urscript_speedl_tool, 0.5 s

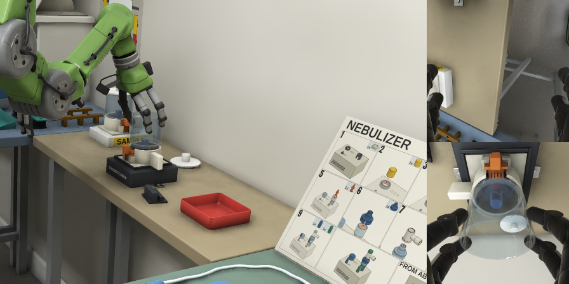R -123 436 1656, 32 92 22, -58 1 81, 63, tips 19 -40 146, 18 39 146, -18 39 146, -18 -40 146. L -359 458 1709, 36 91 23, -69 42 -59, 126, tips 18 74 147, 18 -74 147, -18 -74 147, -18 74 147. Base. Camera 579, 2 28 96, 100 -9 0

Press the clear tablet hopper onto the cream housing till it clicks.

speedl(in_tool([0.007, -0.002, 0.011, 0.01, 0.02, 0.00]), a=5) # right
rq_move(158) # right
set_thumb([0.000, 0.000, 0.000]) # right
set_index([0.002, 0.000, -0.001]) # right
set_middle([0.002, 0.001, 0.001]) # right
set_ring([0.002, 0.000, -0.001]) # right
speedl(in_tool([0.000, 0.000, 0.000, 0.00, 0.00, 0.00]), a=5) # left
rq_move(0) # left
set_thumb([0.000, 0.000, 0.000]) # left
set_index([0.000, 0.000, 0.000]) # left
set_middle([0.000, 0.000, 0.000]) # left
set_ring([0.000, 0.000, 0.000]) # left
set_base([0.000, 0.000, 0.000])
